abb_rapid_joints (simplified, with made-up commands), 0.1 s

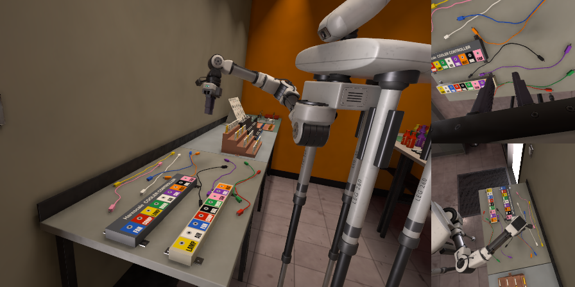R joints 104 108 -71 99 122 -98 35, 559 -325 300, 11 18 -98, -52 -83 -21, 32. Torso joints 663. Base. Camera 741 717 449, -20 -94 -27, -98 19 8
MoveAbsJ [104.3,107.8,-71.2,99.3,121.7,-98.0,35.2], v10, fine, tool0;
g_MoveTo 31.6;
Set_torso [663.4];
Set_base [0.0,0.0,0.0];

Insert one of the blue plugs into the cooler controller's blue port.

MoveAbsJ [101.4,105.3,-73.9,98.7,121.2,-94.0,45.7], v200, fine, tool0;
Set_base [-0.1,0.0,0.0];
